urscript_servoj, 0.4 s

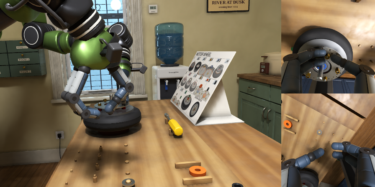R joints 33 -3 107 36 -86 119, 444 -382 169, 0 0 -100, -85 -52 0, 16, tips 0 -17 130, 12 16 131, -12 16 131. L joints -24 10 83 36 -78 110, 485 -26 108, -1 2 -100, 0 -100 -2, 10, tips 0 14 130, 12 -13 131, -12 -13 131. Torso joints 837. Base. Camera 486 -800 284, 7 98 -18, 100 -8 -4
servoj([0.5778, -0.0463, 1.8736, 0.6207, -1.4989, 2.0739]) # right
rq_move(223) # right
set_thumb([0.000, -0.017, 0.130]) # right
set_index([0.012, 0.016, 0.131]) # right
set_middle([-0.012, 0.016, 0.131]) # right
servoj([-0.4154, 0.1662, 1.4485, 0.6360, -1.3568, 1.9281]) # left
rq_move(234) # left
set_thumb([0.000, 0.014, 0.130]) # left
set_index([0.012, -0.013, 0.131]) # left
set_middle([-0.012, -0.013, 0.131]) # left
set_torso([0.837])
set_base([0.000, 0.000, 0.0000])

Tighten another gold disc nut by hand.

servoj([0.5766, -0.0450, 1.8717, 0.6200, -1.4980, 2.0743]) # right
rq_move(222) # right
set_index([0.012, 0.015, 0.131]) # right
servoj([-0.4536, 0.0993, 1.5311, 0.4717, -1.1071, 2.3531]) # left
rq_move(236) # left
set_base([0.000, 0.000, 0.0001])
